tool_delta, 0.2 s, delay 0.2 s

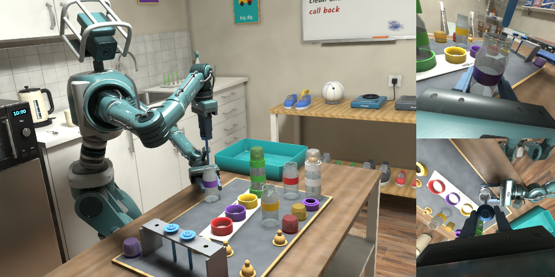R -36 363 1260, 0 100 -1, -43 1 90, 37. L -33 560 1250, 25 19 -95, -97 -1 -26, 51. Base. Camera 1421, -2 29 96, 100 8 0

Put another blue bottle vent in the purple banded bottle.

R500496525500500500498 L500500500500500500495 B500500500
